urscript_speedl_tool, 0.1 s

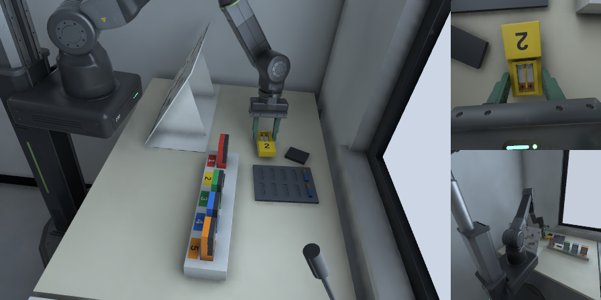R 158 640 844, 0 98 -18, -100 -1 -2, 49. Base. Camera 675, 3 64 77, 100 -5 0

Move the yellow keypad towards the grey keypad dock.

speedl(in_tool([-0.003, 0.002, 0.043, -0.01, 0.05, 0.17]), a=5)
rq_move(163)
set_base([0.000, 0.000, 0.00])
